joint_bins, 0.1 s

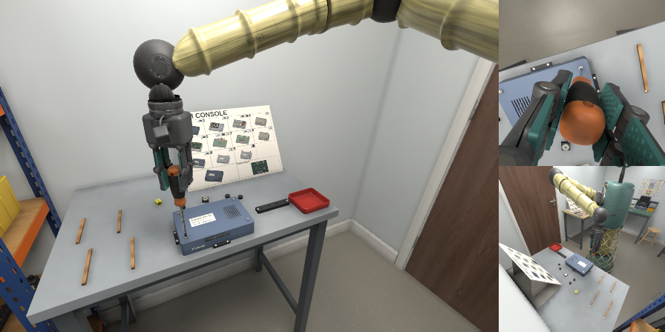R joints 117 37 58 104 109 71 -63, 736 -133 219, -1 1 -100, 85 52 0, 31. Torso joints 664. Base. Camera 329 110 472, 57 -70 -44, -77 -63 1

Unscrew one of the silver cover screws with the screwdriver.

125 129 131 127 127 131 90 49 128 128 128 128
